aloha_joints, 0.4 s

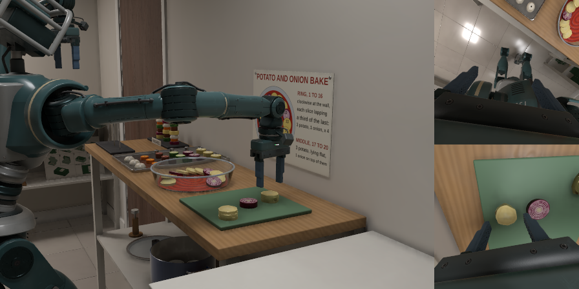R joints 108 65 -116 64 -79 84 -87, 490 -539 73, 0 0 -100, -99 11 0, 66. L joints 157 39 -100 108 -31 105 -108, 251 142 389, 0 0 -100, 0 -100 0, 110. Torso joints 376. Base. Camera -504 -1318 420, 70 69 -19, 70 -71 0
[2.736, 0.685, -1.753, 1.879, -0.537, 1.832, -1.886, 1.00, 1.879, 1.135, -2.029, 1.121, -1.379, 1.469, -1.511, 0.60, 0.376, 0.000, 0.000, 0.000]

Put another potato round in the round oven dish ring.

[2.736, 0.685, -1.753, 1.879, -0.537, 1.832, -1.886, 1.00, 1.835, 1.127, -2.029, 1.115, -1.373, 1.429, -1.510, 0.60, 0.376, 0.000, 0.000, 0.000]
